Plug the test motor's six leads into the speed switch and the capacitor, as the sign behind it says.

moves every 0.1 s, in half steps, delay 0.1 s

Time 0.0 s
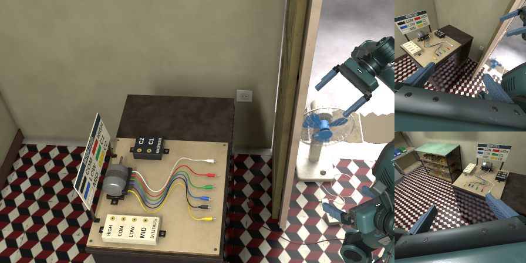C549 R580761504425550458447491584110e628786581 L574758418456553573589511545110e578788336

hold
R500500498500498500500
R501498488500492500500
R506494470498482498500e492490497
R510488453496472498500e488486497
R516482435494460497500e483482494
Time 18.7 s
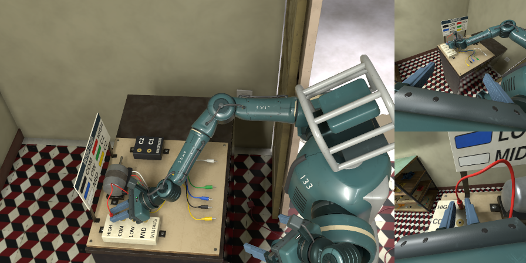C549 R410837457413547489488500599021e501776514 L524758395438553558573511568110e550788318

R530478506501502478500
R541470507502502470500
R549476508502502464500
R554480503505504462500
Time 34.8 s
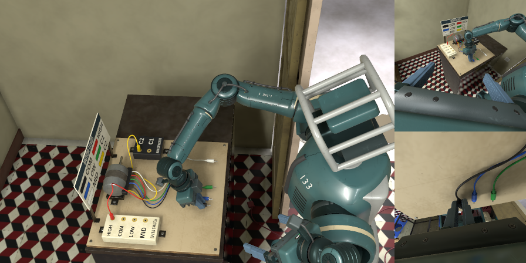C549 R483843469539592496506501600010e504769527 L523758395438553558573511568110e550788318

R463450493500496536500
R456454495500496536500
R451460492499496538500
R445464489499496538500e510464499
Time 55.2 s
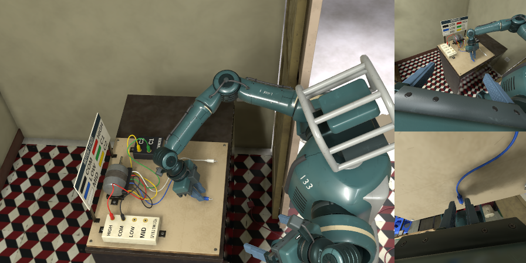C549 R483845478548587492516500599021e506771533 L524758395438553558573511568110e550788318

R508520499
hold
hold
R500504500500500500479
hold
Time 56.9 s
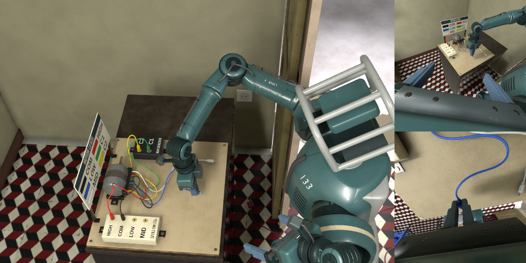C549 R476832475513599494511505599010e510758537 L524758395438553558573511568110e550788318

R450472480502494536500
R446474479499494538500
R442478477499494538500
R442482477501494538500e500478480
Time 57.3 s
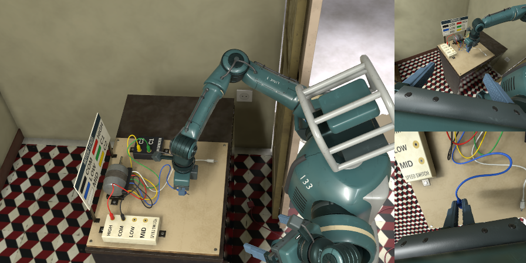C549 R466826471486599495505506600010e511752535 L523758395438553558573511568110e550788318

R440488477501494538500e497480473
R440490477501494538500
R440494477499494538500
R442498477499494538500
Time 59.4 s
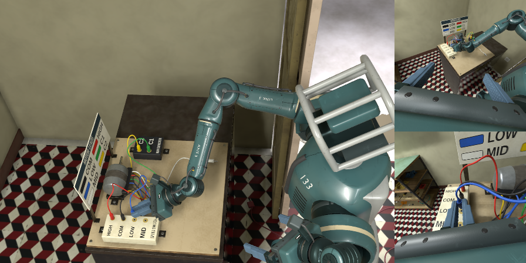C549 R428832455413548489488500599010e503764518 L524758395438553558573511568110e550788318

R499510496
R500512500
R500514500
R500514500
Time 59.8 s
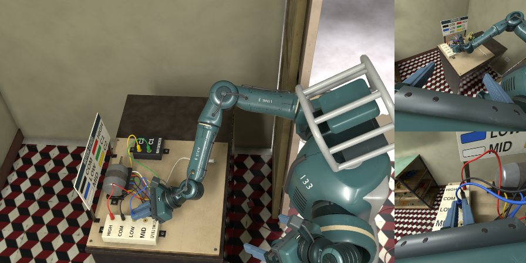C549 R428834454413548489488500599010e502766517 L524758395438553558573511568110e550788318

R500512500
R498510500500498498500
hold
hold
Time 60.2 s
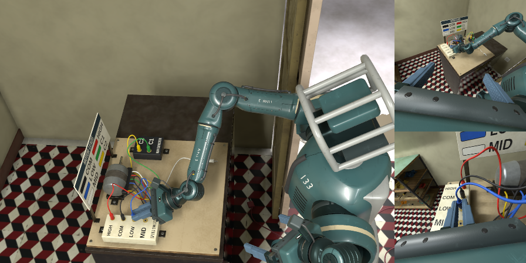C549 R428835455413548489488500599010e502767517 L524758395438553558573511568110e550788318

R500514500
R500522500e498520502
R500528500e497532506
R502530498e499536510
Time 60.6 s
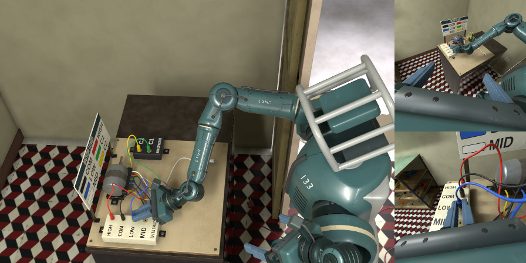C549 R429836455412547489488500599010e502768517 L524758395438553558573511568110e549788318

R502534498e500526504
R502532498
R502528498
hold
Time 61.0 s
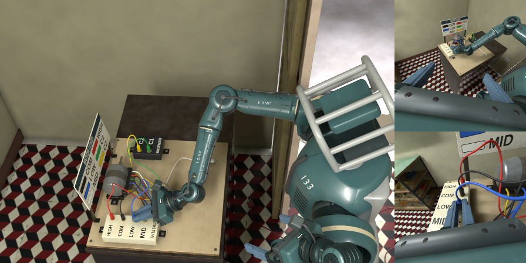C549 R429837455412545489488500599010e502772519 L524758395438553558573511568110e550788318

hold
R500514500
R500500500
R500498500
hold
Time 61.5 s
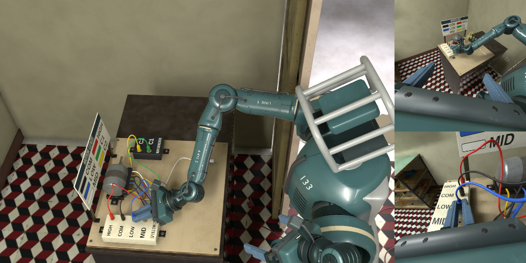C549 R428837455413548489487500599010e502771519 L523758395438553558573511568110e550788317

hold
R500498500500500500511
hold
R498500500
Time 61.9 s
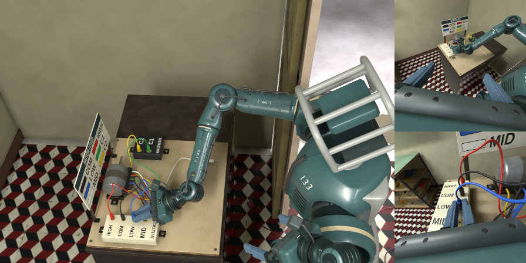C549 R428837455413548489487500599015e502771519 L523758395438553558573511568110e550788317

hold
hold
hold
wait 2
R515488506499502490500
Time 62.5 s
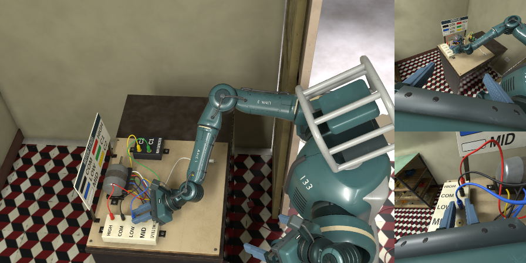C549 R428837455413548489487500599021e502771519 L524758395438553558573511568110e550788317

R529476514501502478500
R537470525502504470500
R542476533502504464500
R545482542501506462500
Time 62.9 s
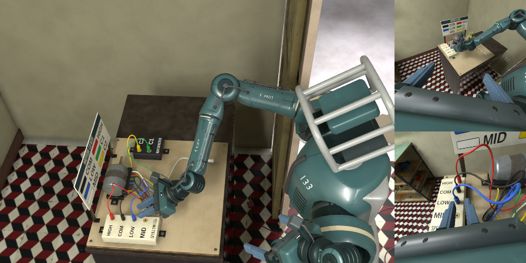C549 R434833458421561490489502599021e504764522 L524758395438553558573511568110e550788317

R549484546501506462500
R550486554501504462500
R551488559501504462500
R552492565501506460500
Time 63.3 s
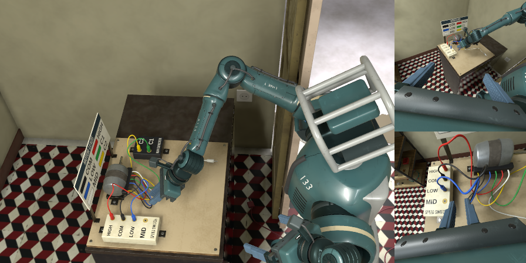C549 R444829468440580492493504600021e509754530 L524758395438553558573511568110e550788317

R554494567501506460500
R554496569501504462500e528490552
R556498571501504462500e528494550
R555502573501504460500e527502546
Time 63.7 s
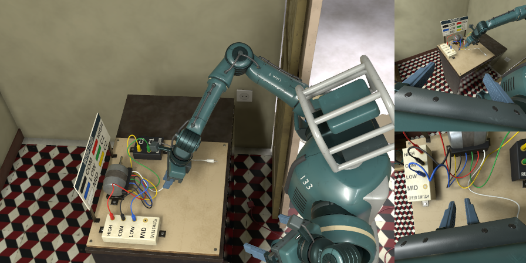C549 R455827482464593494497505600021e515751541 L524758395438553558573511568110e550788318

R556504571501504460500
R552506569501506462500
R552508569503506462500
R550512565503504462500
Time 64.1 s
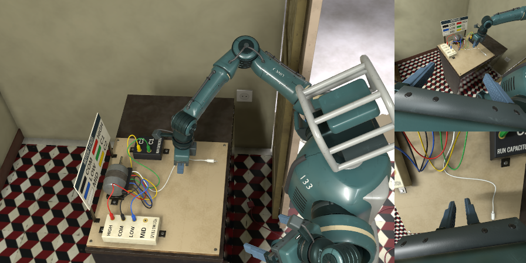C549 R466828497490599495501505600021e520752551 L524758395438553558573511568110e550788318

R549514562501504462500e511514522
R546516556501504462500
R542516552501504462500
R541520543503504462500
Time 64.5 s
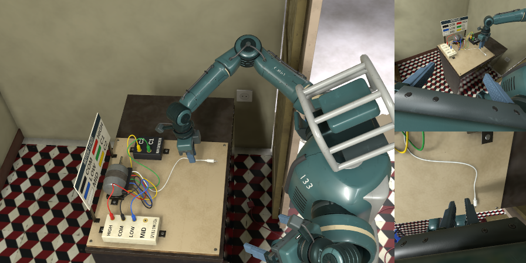C549 R476831509517598495505504600021e523755556 L524758395438553558573511568110e549788318

R540524537503506462500
R535526526503506462500
R530526520500504466500
R519522510501502476500
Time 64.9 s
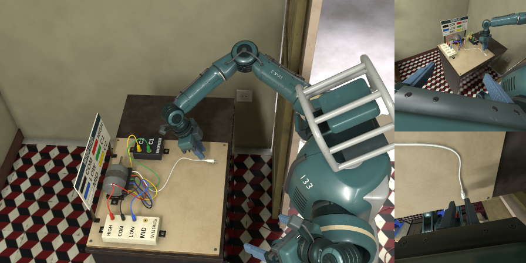C549 R484836516543590495509501600021e521761556 L524758395438553558573511568110e549788318

R510516503e494526499
R504508500e500518504
R502502500500500500500e500506502
R500500500
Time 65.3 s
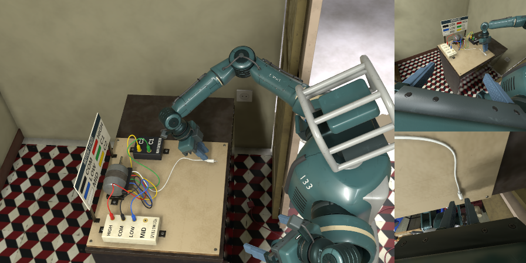C549 R486839517549587495509500600021e519766555 L524758395438553558573511568110e550788318

hold
R500504500
R506520501500502500500
R512538503500506500500
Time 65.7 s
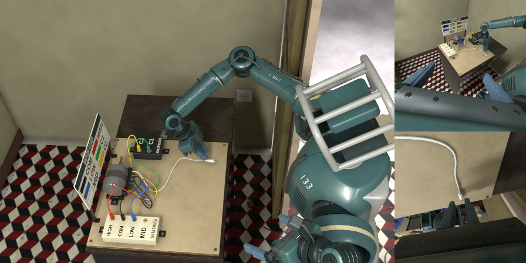C549 R486840517549587495509500600021e519766555 L524758395438553558573511568110e549788318

R514544502
R512538499
R508520499500502500500
hold
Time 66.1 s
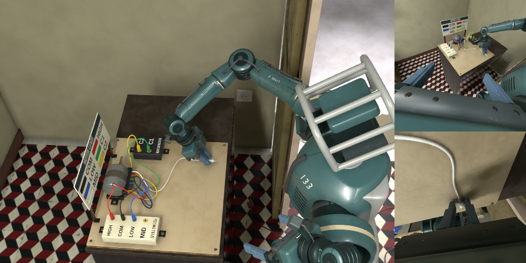C549 R489848517550587494512500599021e520770556 L524758395438553558573511568110e549788318

R502502500
R502502500500500500479
hold
hold
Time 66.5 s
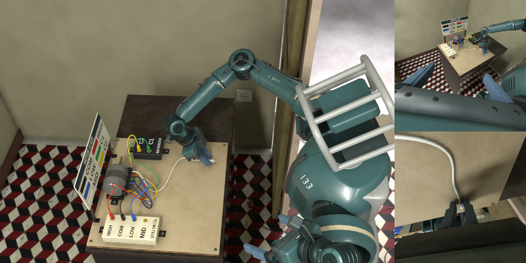C549 R489848517549587493513500599014e520770557 L524758395438553558573511568110e549788318

hold
R500502502
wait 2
R496482500501498510500
R491460495501496522500e522462517
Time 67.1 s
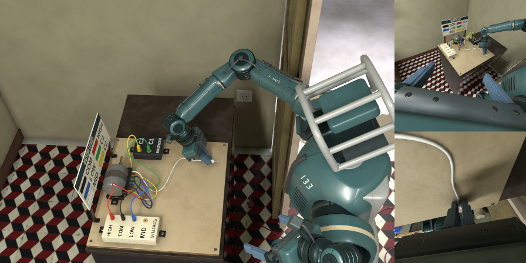C549 R489848517549587493513500599010e520770557 L524758395438553558573511568110e549788318

R482446484500496532500e526450517
R477446475500496536500e524458515
R470450464500494536500
R467456458500494536500
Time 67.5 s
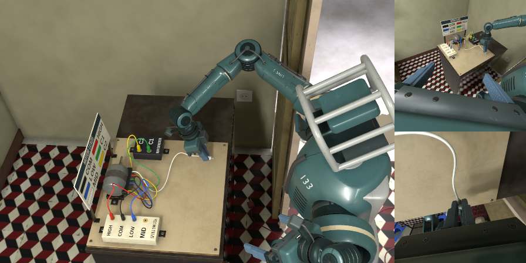C549 R486838514531595495510502599010e525762560 L524758395438553558573511568110e550788318

R462460449499496538500
R456464444499496538500
R453470438499494538500e487476476
R452476434499494538500e483476472
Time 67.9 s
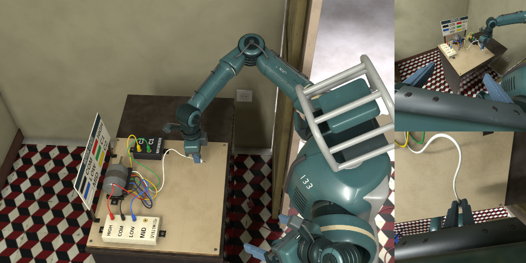C549 R478830504505600496506504600010e525757559 L524758395438553558573511568110e549788318

R450480431499494538500e478478465
R448482429499496538500e475480461
R444486429499496538500e471484454
R445490427499494538500e470490452
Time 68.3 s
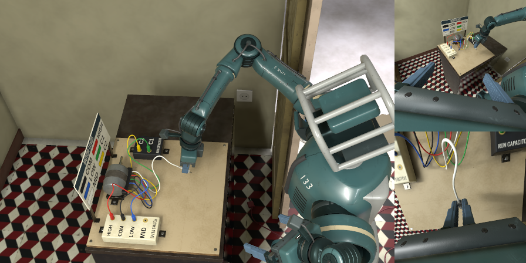C549 R468825490478597495501505600010e521752552 L524758395438553558573511568110e550788318

R444494429499494538500e470492450
R446498431499494538500
R448502433499496538500
R449504437499496538500
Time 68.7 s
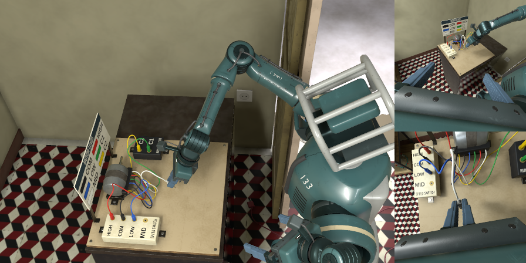C549 R456824475453588494496505600010e515750541 L524758395438553558573511568110e550788318

R451506442499494538500
R452510446499494538500
R455514452499494540500
R460516461501494540500
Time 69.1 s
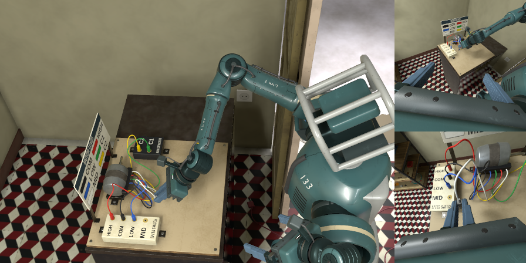C549 R446825463432573492492504600010e508754531 L524758395438553558573511568110e550788318

R465520470501494538500
R470520478500494534500
R481516488499496522500
R493508495
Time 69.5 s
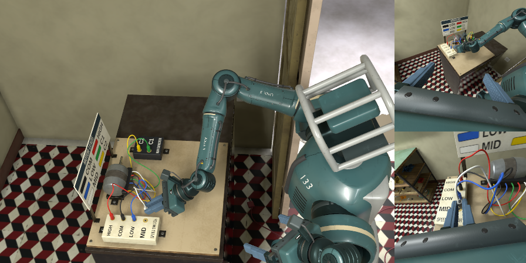C549 R439829456415552490488500599010e504764524 L524758395438553558573511568110e550788318

R498502500
hold
hold
R499502496
R497506490500500498500
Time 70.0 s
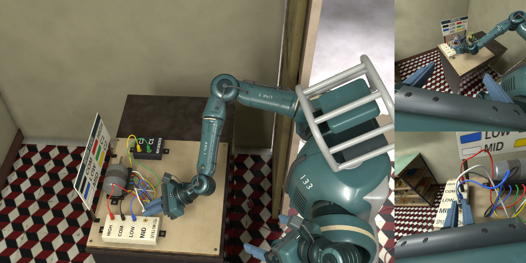C549 R438831456413549489487500599010e504766524 L524758395438553558573511568110e550788318

R499510488
R499510492
R500510498
R500510500
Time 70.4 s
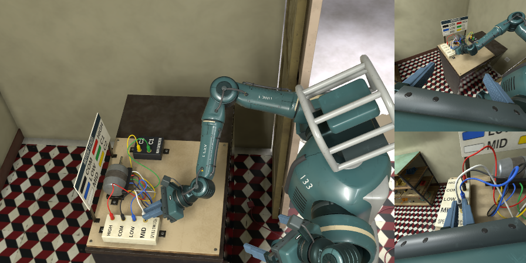C549 R437832454414550489487500599010e503767522 L524758395438553558573511568110e550788318

R500512500
R500514500
R500512500
hold
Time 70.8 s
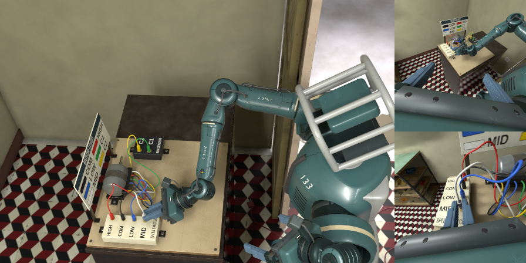C549 R437834454414549489487500599010e503769521 L524758395438553558573511568110e550788318

hold
hold
R500514500
R500520500e499508496
R500526500e499508496
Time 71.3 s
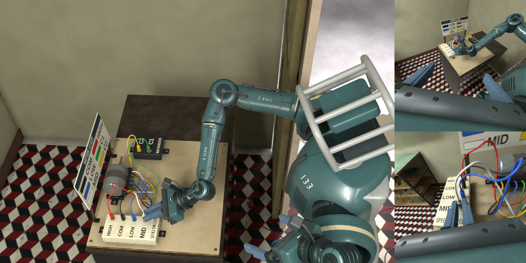C549 R437835454413549489487500599010e503769521 L524758395438553558573511568110e549788318

R502528500e499510496
R502532500
R500532500
R502526500
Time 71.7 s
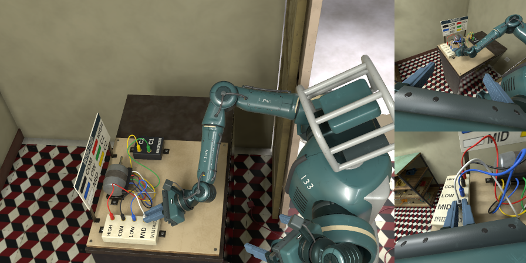C549 R437837454413547489488500599010e502771521 L524758395438553558573511568110e550788318

hold
hold
R500512500
R500500500
R500498500
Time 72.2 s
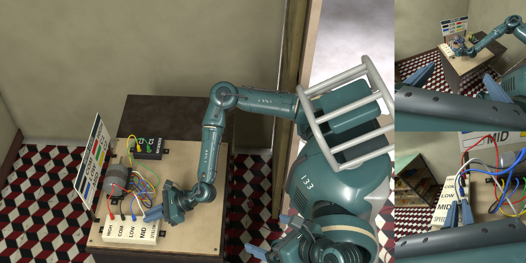C549 R437837454413547489488500599010e502771521 L524758395438553558573511568110e550788318

hold
hold
R500498500500500500511
R500500500
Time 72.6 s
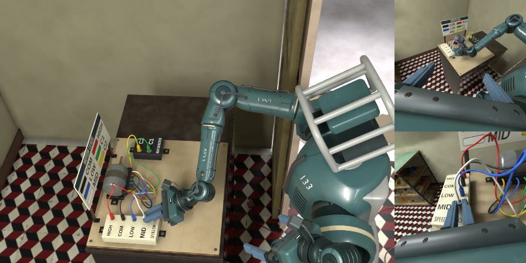C549 R437837454414550489487500599010e503770521 L523758395438553558573511568110e550788318

hold
hold
hold
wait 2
R516490502501500494500
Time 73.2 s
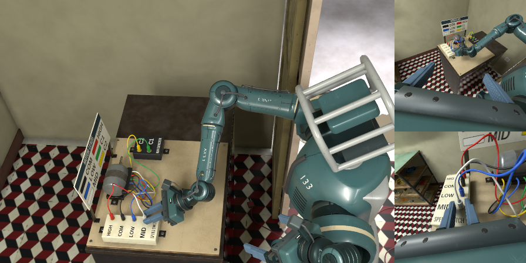C549 R437837454414550489487500599021e503770521 L524758395438553558573511568110e550788318

R534478504501500490500
R547460508502500484500
R553448509502502480500
R551432508502502480500
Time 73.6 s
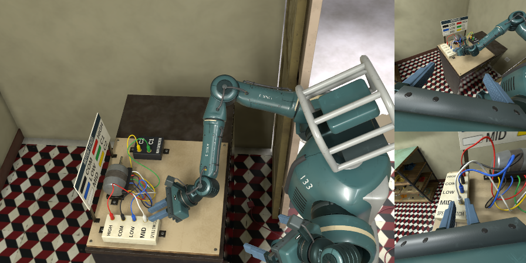C549 R443832455417555489487500599021e504764523 L524758395438553558573511568110e550788318

R545426508504502480500
R538426505504500482500
R528430503502500484500
R518444502501500488500e521454509
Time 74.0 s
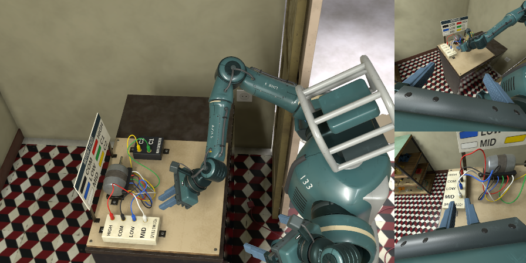C549 R453818456425566491487500599021e509751528 L524758395438553558573511568110e550788318

R512458503501500492500
R506478501500500496500
hold
hold
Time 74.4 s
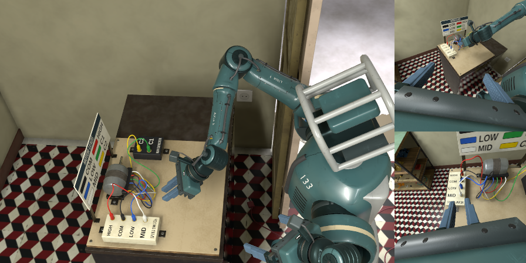C549 R456808456430570491487500599021e512744529 L524758395438553558573511568110e549788318

hold
hold
hold
hold
